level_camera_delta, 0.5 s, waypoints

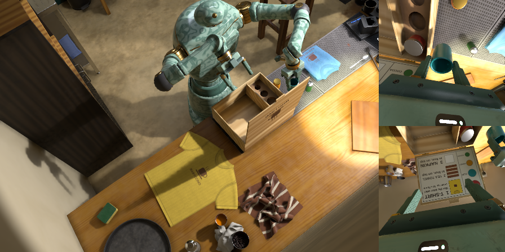R 57 1252 834, 50 67 -55, 74 -1 67, 109. L 328 1441 921, 13 98 -17, 81 0 59, 51. Base. Camera 1650, -13 89 44, 99 15 0

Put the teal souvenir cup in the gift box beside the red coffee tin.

R500500500 L406511478500500500495 B500500500
